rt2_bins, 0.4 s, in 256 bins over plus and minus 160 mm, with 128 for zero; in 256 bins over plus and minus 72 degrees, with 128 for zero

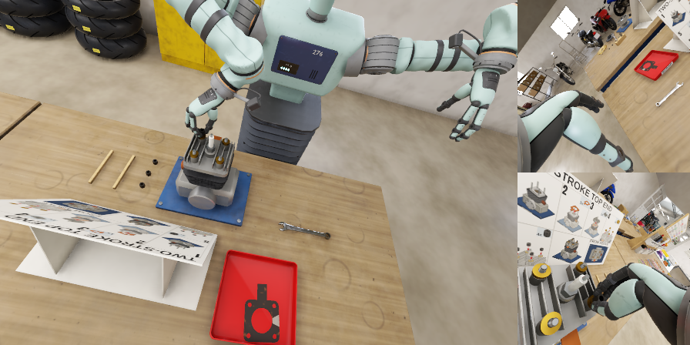R 453 -232 229, 0 1 -100, 51 -86 -1, 5, tips 12 29 104, 20 46 105, 5 46 105. L 391 330 397, 0 0 -100, -100 0 0, 81, tips 13 10 103, 18 -89 104, 3 -90 105. Base. Camera 871 -115 665, -60 8 -79, -14 97 20

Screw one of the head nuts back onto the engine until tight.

0 128 128 128 131 129 47 255 128 128 128 128 129 129 128 128 128 128 128 128 128 128 128 0 128 128 128 128 128 128 128 128 128 128 128 128
